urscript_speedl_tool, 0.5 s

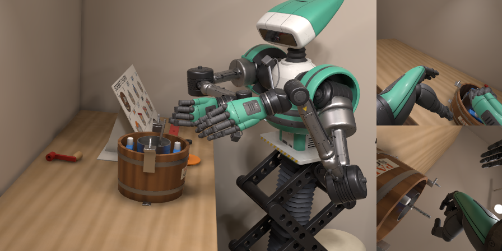R -18 405 1408, -93 15 34, -33 7 -94, 13, tips 17 27 106, 17 67 108, 7 44 74, -10 40 66, -21 39 59. L 97 366 1243, -58 63 51, 70 6 71, 96, tips 15 12 123, 21 -106 124, 4 -106 125, -13 -107 122, -28 -104 102. Base. Camera 645, 2 29 96, 100 -8 0

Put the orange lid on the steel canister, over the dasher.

speedl(in_tool([0.000, 0.002, 0.000, 0.00, 0.00, 0.00]), a=5) # right
rq_move(160) # right
set_thumb([0.002, -0.039, 0.032]) # right
set_index([-0.004, 0.045, 0.033]) # right
set_middle([0.000, 0.000, 0.000]) # right
set_ring([0.000, 0.000, 0.000]) # right
set_little([0.000, 0.000, 0.000]) # right
speedl(in_tool([0.000, 0.000, 0.000, 0.00, 0.00, 0.00]), a=5) # left
rq_move(0) # left
set_thumb([0.000, 0.000, 0.000]) # left
set_index([0.000, 0.000, 0.000]) # left
set_middle([0.000, 0.000, 0.000]) # left
set_ring([0.000, 0.000, 0.000]) # left
set_little([0.000, 0.000, 0.000]) # left
set_base([0.000, 0.000, 0.000])
